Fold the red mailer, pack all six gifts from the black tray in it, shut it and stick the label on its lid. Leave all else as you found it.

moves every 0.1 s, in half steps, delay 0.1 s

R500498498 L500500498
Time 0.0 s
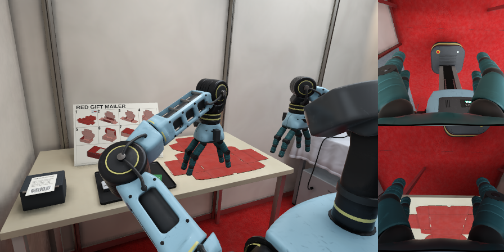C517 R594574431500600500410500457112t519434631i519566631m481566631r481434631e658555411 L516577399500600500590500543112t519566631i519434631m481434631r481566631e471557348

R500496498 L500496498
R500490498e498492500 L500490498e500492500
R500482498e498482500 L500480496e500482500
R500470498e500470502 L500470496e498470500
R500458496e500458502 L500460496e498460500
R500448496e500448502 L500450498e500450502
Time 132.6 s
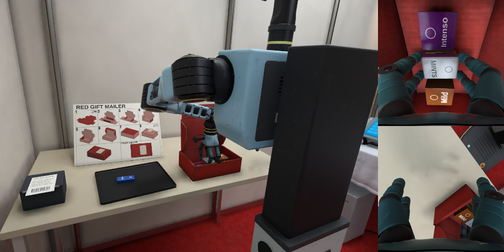C517 R583595498500600500465500406112t518434631i519566631m481566631r481434631e656527479 L527614485500600499458500591054t519534630i519463631m481464631r481535631e472535438

hold
hold
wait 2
L496498496
hold
hold
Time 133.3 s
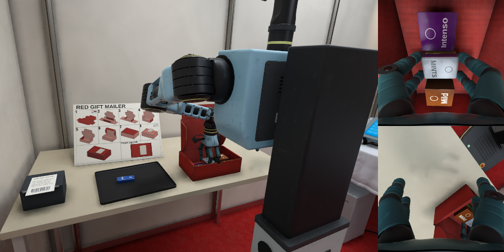C517 R583595498500600500465500406112t518434631i519566631m481566631r481434631e656527479 L527615485500600500458500591054t519534630i519463631m481464631r481535631e471536438

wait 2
L498498498t500490499i500515498m500516498r500485498
L498492498t500497500i500505500m500505500r500495500
L498472498t500501500i500499500m500499500r500501500
L498450492t500503500i500497500m500497500r500503500
L489436464t500505500i500495500m500495500r500505500
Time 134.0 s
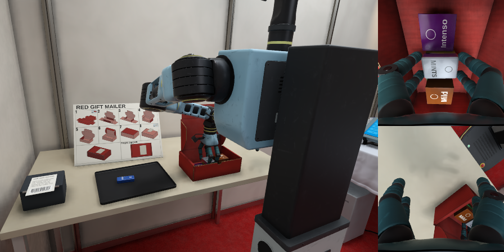C517 R583595498500600500465500406112t518434631i519566631m481566631r481434631e656527479 L527612485500600500458500591058t519535630i519461631m481462631r481536631e471535438

L476434429t500513500i500489500m500489500r500512500
L455438401t500510500i500492500m500492500r500509500
L433448388t500506500i500496500m500495500
L403462393
L379478404e397466393
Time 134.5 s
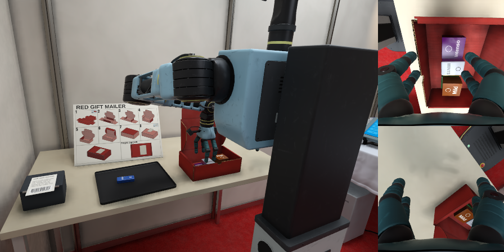C517 R583595498500600500465500406112t518434631i519566631m481566631r481434631e656527479 L519600470500600501458499591078t519547631i519453631m481453631r481546631e458529431

L358490420498502500500
L348498433
L340502449498504500500
L335506463498506502500
L333508471498508502500
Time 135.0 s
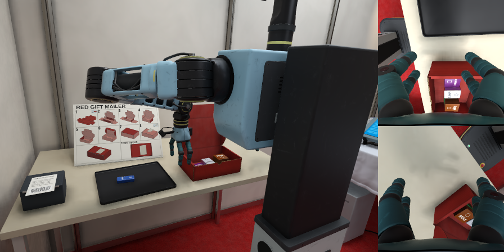C517 R583595498500600500465500406112t518434631i519566631m481566631r481434631e656527479 L491599456501600501459499591078t519547631i519453631m481453631r481546631e440523407

L331510475498508502500
L331510475
L329510477500506502500
L331510477500506502500
L339508477500506502500e498488450
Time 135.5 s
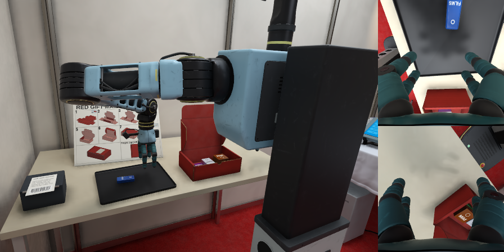C517 R583595498500600500465500406112t518434631i519566631m481566631r481434631e656527479 L458601452501600500464500593078t519547631i519453631m481453631r481546631e434520385

L382506482
L432502488
hold
hold
hold
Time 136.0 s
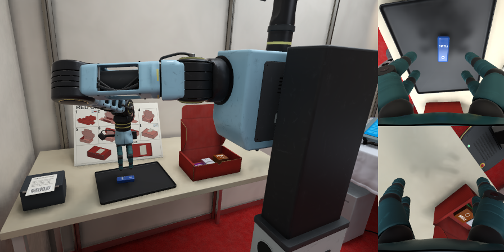C517 R583595498500600500465500406112t518434631i519566631m481566631r481434631e656527479 L439602449501600500466500594078t519547631i519453631m481453631r481546631e434519378

hold
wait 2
L504500500
hold
hold
L502498500
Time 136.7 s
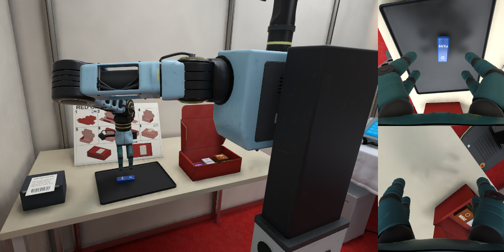C517 R583595498500600500465500406112t518434631i519566631m481566631r481434631e656527479 L440602449500600500466500594078t519547631i519453631m481453631r481546631e434519378

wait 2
L500508500t500494501i500504500m500505500r500495500
L500520500
L500528500t500494500i500504500r500495500
L500530500t500496500i500504500m500505500r500495500
L502532500t500495500i500504500m500505500r500495500
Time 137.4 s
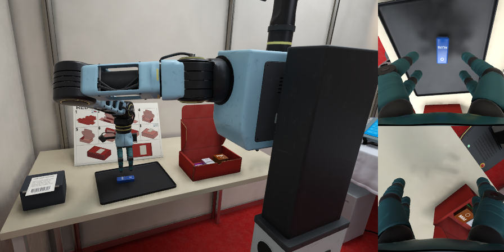C517 R583595498500600500465500406112t518434631i519566631m481566631r481434631e656527479 L439605450500600500466500594068t519540631i519457631m481458631r481542631e434519379

L500532500t500495500i500505500m500505500r500495500
L500532500t500495500i500505500m500505500r500495500
L500534500t500495500i500505500m500505500r500495500
L500548500t500495500i500505500m500505500r500495500
L500560500t500495500i500505500m500505500r500495500
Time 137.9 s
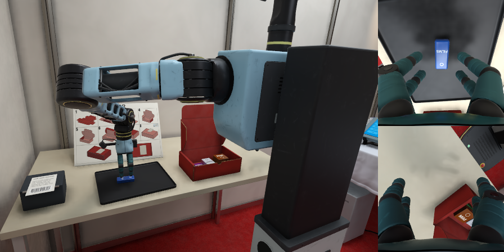C517 R583595498500600500465500406112t518434631i519566631m481566631r481434631e656527479 L439612450500600500466500594054t519533631i519463631m481465631r481535631e434521382

L500556498t500495500i500505500m500505500r500495500
L502542498t500495500i500505500m500505500r500495500
L502524498t500495500i500505500m500505500r500495500
L502512498t500494500i500505500m500505500r500495500
Lt500494500i500505500m500505500r500495500
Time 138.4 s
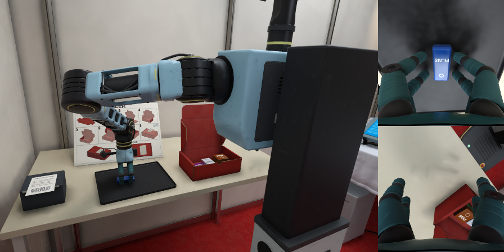C517 R583595498500600500465500406112t518434631i519566631m481566631r481434631e656527479 L439621450500600500466500594040t519526631i519470631m481471631r481528631e435525386

Lt500494500i500506500m500506500r500495500
Lt500494500i500506500m500506500r500495500
Lt500494500i500506500m500506500r500495500
Lt500499500i500501500m500506500r500495500
Lm500501500r500498500
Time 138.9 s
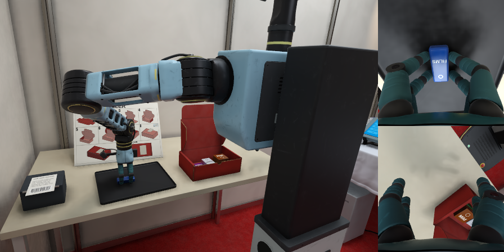C517 R583595498500600500465500406112t518434631i519566631m481566631r481434631e656527479 L439621450500600500466500594027t519519632i519475632m481478632r481522631e435525386

L500492498t500493497i500510497m500508497r500493497
L502458498t500488496i500517495m500516495r500486495
L506418498t500485494i500523492m500522491r500480492
L524398501
L548400503
L592426509500498500500m500520492e498478506
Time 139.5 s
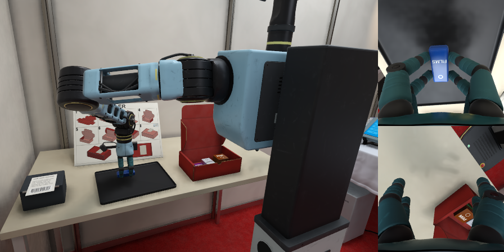C517 R583595498500600500465500406112t518434631i519566631m481566631r481434631e656527479 L440612450500600500466500594024t519517631i519477631m481479631r481520631e434522382

L632450512498496500500
L660470515498494500500
L674478517498494498500
L680482518500492498500
L682484518500492498500e526514613
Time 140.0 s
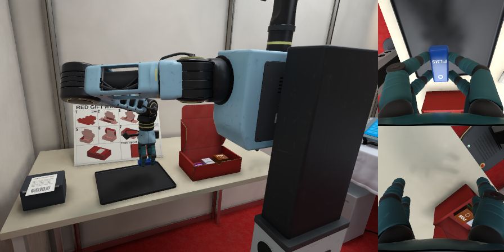C517 R583595498500600500465500406112t518434631i519566631m481566631r481434631e656527479 L464601453499600500463500593024t519517631i519477631m481479631r481520631e434520388

L681486520500492498500e538514625
L679488526500494498500
L669492537
L658498551
L642502568
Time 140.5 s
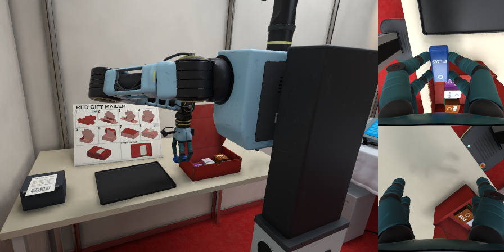C517 R583595498500600500465500406112t518434631i519566631m481566631r481434631e656527479 L499599459499600500459500591024t519517631i519477631m481479631r481520631e442523412

L626506582
L599510601
L575518610
L547538594
L526556565
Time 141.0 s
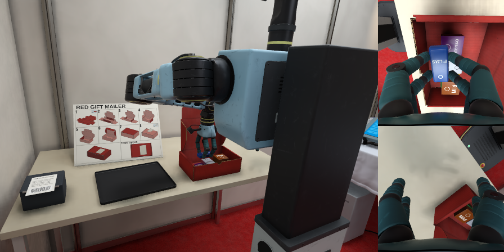C517 R583595498500600500465500406112t518434631i519566631m481566631r481434631e656527479 L523601476500600499459501591024t519517631i519477631m481479631r481520631e462529434

L511556534
L502542514
L498524504
hold
hold
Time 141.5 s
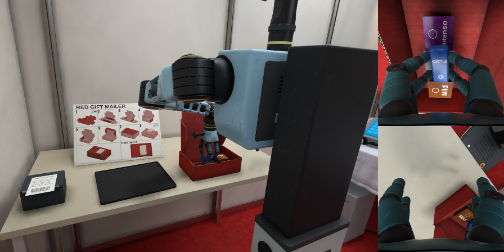C517 R583595498500600500465500406112t518434631i519566631m481566631r481434631e656527479 L526609484500600499459501591024t519517631i519477631m481479631r481520631e470533438

hold
L498500498
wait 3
L496500496
hold
hold
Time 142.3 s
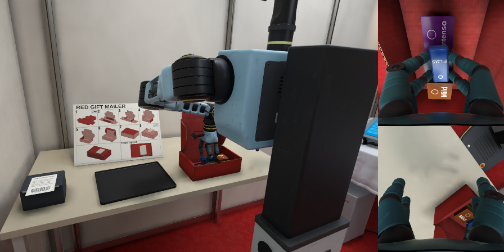C517 R583595498500600500465500406112t518434631i519566631m481566631r481434631e656527479 L526610484500600500459500591024t519517631i519477631m481479631r481520631e469534438

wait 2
Rt500506500i500494500m500494500r500506500 L498496498t500490497i500517495m500516495r500486496
Rt500512500i500488500m500488500r500512500 L498492498t500497499i500506499m500505499r500495499
L498474498t500501500i500499500m500499500r500501500
Rt500510499i500490499m500490499r500510499 L498450498t500503500i500497500m500497500r500503500e492472504
Rt500510499i500490499m500490499r500510499 L490418496t500505500i500495500m500495500r500505500e480452501
